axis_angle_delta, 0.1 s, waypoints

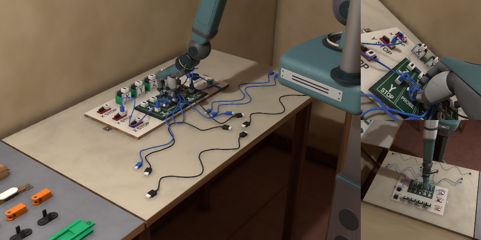R 611 175 50, 1 4 -100, 97 23 2, 1, tips 17 35 125, 16 57 126, 7 45 64. Base. Camera -654 1175 867, 67 -56 -49, -65 -76 -1

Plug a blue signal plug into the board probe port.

position: 0.0 0.0 -0.1; rotation: 0.57 0.33 -0.75 0.1; gripper: 0.0; thumb: -0.1 1.0 -0.3; index: 0.1 -1.1 -0.4; middle: 0.0 0.0 0.0
base: 0.0 0.0 0.0
